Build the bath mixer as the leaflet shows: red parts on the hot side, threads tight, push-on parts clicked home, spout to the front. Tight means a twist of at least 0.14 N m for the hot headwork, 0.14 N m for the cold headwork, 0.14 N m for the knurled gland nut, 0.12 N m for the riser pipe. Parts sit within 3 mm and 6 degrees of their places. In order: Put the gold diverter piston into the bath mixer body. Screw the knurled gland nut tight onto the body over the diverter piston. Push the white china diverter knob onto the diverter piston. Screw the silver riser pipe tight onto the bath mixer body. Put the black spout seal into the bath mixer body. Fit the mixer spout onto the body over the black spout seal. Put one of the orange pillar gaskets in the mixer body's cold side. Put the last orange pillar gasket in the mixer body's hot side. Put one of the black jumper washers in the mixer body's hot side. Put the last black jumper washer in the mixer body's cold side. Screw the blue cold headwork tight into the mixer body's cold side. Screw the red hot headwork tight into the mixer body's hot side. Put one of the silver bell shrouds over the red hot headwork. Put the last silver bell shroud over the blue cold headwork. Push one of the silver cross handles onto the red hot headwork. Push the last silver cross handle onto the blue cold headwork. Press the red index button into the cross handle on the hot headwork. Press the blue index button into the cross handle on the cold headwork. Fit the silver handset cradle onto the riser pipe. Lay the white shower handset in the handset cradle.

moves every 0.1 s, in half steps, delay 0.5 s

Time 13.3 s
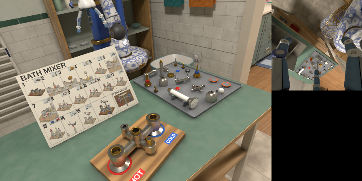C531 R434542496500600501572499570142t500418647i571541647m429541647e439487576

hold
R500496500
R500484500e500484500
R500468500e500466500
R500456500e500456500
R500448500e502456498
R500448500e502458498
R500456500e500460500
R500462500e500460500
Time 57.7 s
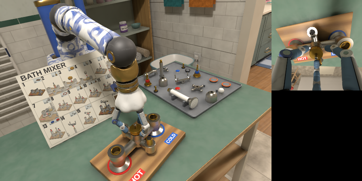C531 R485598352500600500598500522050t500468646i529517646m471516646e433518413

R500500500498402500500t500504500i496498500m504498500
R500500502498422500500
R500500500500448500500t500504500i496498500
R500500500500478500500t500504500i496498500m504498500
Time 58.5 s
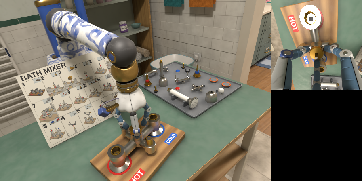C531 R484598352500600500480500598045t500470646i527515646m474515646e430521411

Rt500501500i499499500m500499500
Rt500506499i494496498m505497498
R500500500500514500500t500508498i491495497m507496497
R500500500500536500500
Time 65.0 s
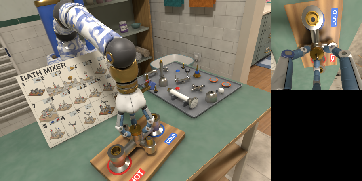C531 R484598352501600500522500403042t500472647i525515647m475515646e436516415

R500500500500554500500t500515495i485492493m517490493
R500500500500578500500
R500498500500592500500t500514494i483491491m517490492
R500498500500596500500t500516493i481490490m519488490
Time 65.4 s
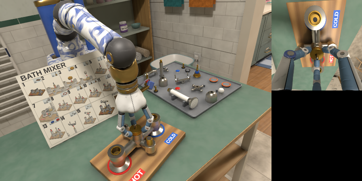C531 R484598352501600500525500403036t500475647i522513647m477514647e436516415

R500498500500598500500t500517492i478489488m521486489
R500498500500600500500t500519491i476488486m523485487
R498498500500598498500
R498498502500598498500
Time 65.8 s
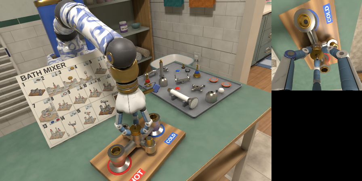C531 R485598352500600500487500401033t500477647i521512646m478513646e438516416

R498498502500598500500i476488487e505498503
R500498502500598500500
R498498502500592500500i473491486m520482487
R498498502500576500500i472494486m518479487
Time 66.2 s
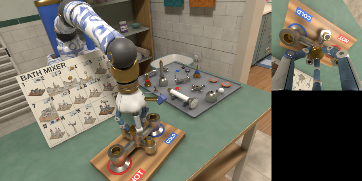C531 R485598352500600500424500435032t500477646i521511646m478513646e440516417

R498498500500554500500i470497486m516477488
R500498502500526500500i470499487m515476488
hold
Ri469501487m513474488
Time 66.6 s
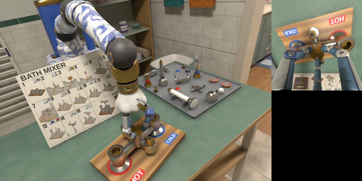C531 R485598352500600500400500503032t500477646i523508646m481517646e442515418

Ri469502487m513473488
Rt500511495i480499492m511485493
Rt500502499i497499499m502497499
Rt500499500i501499500m500501500
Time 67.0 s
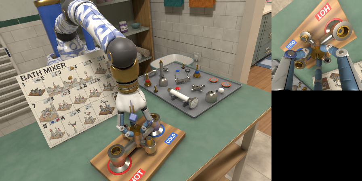C531 R485598352500600499409500541032t500478646i524505645m483518645e443515419

Rt500499500i501500500m498501500
Rt500498500i501501500
Rt500498500i501501500m497501500
Rt500492500i505506500m492501500
Rt500490500i508509500m489501501
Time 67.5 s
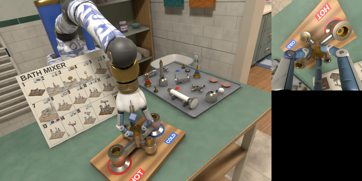C531 R485598352500600499409500541034t500476646i525506646m483519645e443515419

Ri505511500m491499501
Ri502507500m494499501
hold
Ri499501500m498499500
R500492500
R500472502
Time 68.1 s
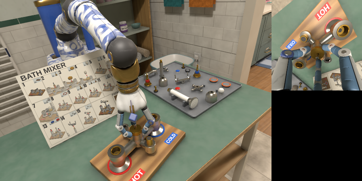C531 R485598352500600500409500542047t500469646i530511646m476520646e443515419

R510454508
R529444523498500498500
R550454536497500496500
R565480548497500495500
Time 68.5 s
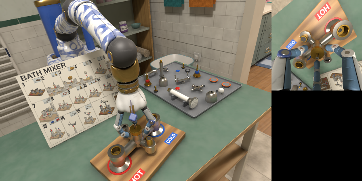C531 R485598352500600500409500542056t500465646i532518646m470518647e443515419

R562504544495500497500
R545520529
R524522516500500498500
R509514506
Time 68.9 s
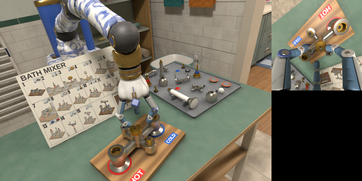C531 R489588355501600498409501542056t500465646i532518646m469518646e444510422

hold
hold
hold
B500501500
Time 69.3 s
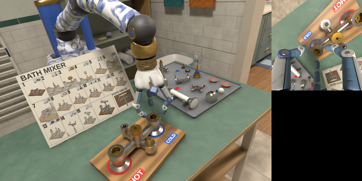C531 R500590363502600496409504542056t500464646i532518646m469518646e449507427

B500505500
B500513500
B500521500
B500528500
B500534500
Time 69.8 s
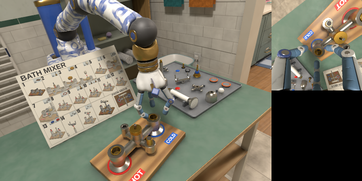C531 R501591364503600496409505542056t500464646i532518646m469518646e450508428

B500540500
B500545501
B499548501
B499552500
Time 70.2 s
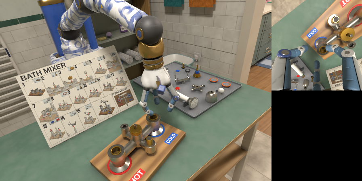C531 R507591367503600496409505542056t500464646i532518646m469518646e454508431

B500553500
B500553500
B500551500
R498498500 B500549500
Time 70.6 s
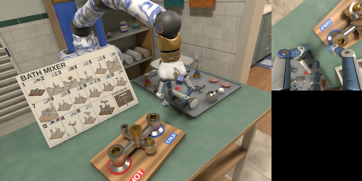C531 R522591378503600496409505542056t500464646i532518646m469518646e468508440

B499546501
B499541501
B500535500
B500528500
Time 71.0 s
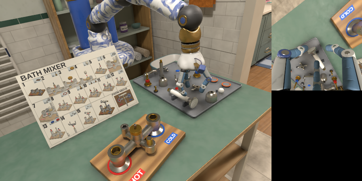C531 R541591391503600496409505542056t500464646i532518646m469518646e487508453

B500522500
B500514500
hold
hold
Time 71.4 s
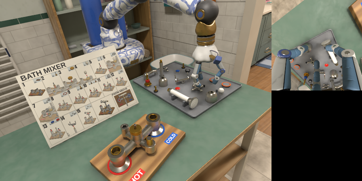C531 R556591402503600496409505542056t500464646i532518646m469518646e503507464

hold
hold
hold
hold
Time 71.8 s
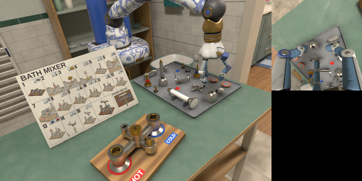C531 R563591406503600496409505542056t500464646i532518646m469518646e511507470

R512508510496482501500t500502500i499500500m502499500
R524518519490464502500t500504500i496498500m504498500
R532524526487452505500t500504500
R534526528485446505500t500504500m504498500
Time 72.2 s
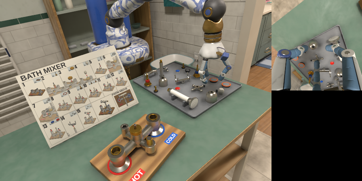C531 R563591406503600496409505542056t500464646i532518646m469518646e511507470

R536528527485446507500t500503500i497498500m503498500
R539528529485446507500
R539528529486444509500t500509498i489494497m511493496
R535530530486446509500t500500501i500500501m501500500
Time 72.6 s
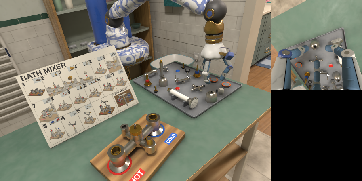C531 R566593409503600492403505525051t500467646i530517646m471517646e513507472

R532530526488452509500t500506498i493496498m508496497
R529530523489458508500t500496501i503502502m495503502
R522530516491470508500
R515530511493480506500
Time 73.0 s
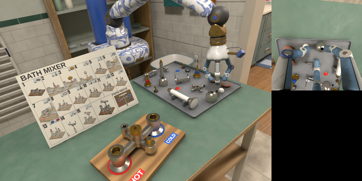C531 R574600414503598483401500483044t500471646i526515646m475515646e517506476

R505518505496490503500
hold
R500500500
hold
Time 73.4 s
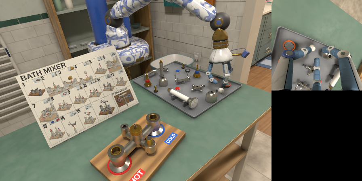C531 R581606419503597476413491451035t500474646i522513646m479512645e521509480

R500502500
R498516500
R496532501500498500500
R498536502
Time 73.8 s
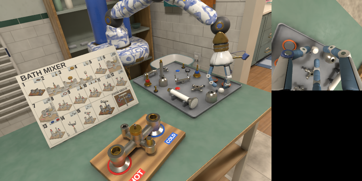C531 R582610420503596474417488445042t500471646i525514647m475515646e524511481

R498528500
R500516500
hold
hold
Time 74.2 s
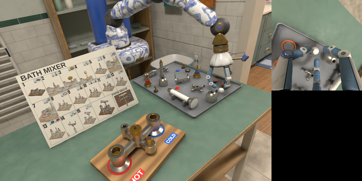C531 R582612420503596474417488445042t500471646i525514647m475515647e524512481

Rt500502500i497498500m502499500
Rt500505500i495497500m504497500
hold
Rt500505500i495497500m504497500
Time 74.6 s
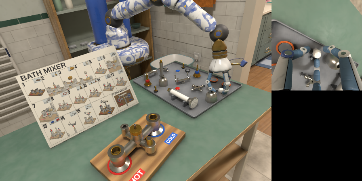C531 R582618420503596474417488445042t500471646i525514647m475515647e525515480

Rt500504500i495497500m504498500
Rt500504500i495497500m504498500
Rt500504500i495497500m504498500
Rt500504500i495497499m504498500
Rt500505500i499499499m504498500
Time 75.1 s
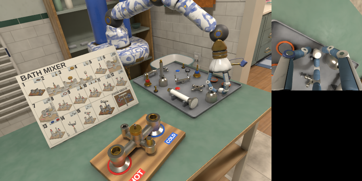C531 R582617420503596474417488445034t500475646i521512647m478513647e525515480

Rt500502499i495497498m504498498
Rt500506497i490494495m509495495
Rt500508495i486492493m512493493
Rt500507497i490495495m509494495
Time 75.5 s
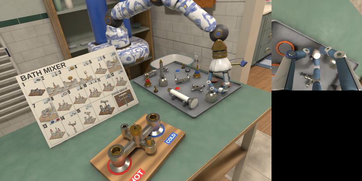C531 R582617420503596474417488445024t500480646i516509647m482510647e525515480

Rm509495496
R500496500
R500484500t500507497
R498470500
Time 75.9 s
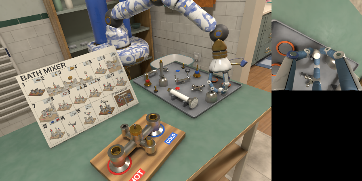C531 R582617420503596474417488445021t500481647i515508647m483510647e525515480

R498466500
R500468500
R500482500
R500492500
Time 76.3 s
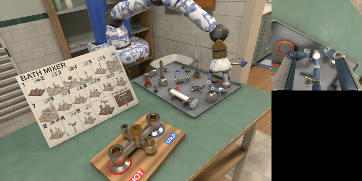C531 R582617420503596474417488445020t500481646i514508646m483509646e525515480

R500498500
hold
hold
hold
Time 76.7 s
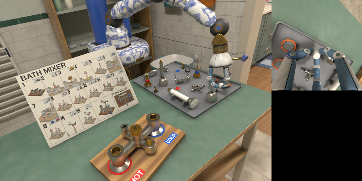C531 R582611420503596474418488445020t500481646i514508646m483509646e524511481

R500500502
hold
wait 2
R488482492504500501500e485492485
R476464483510500500500
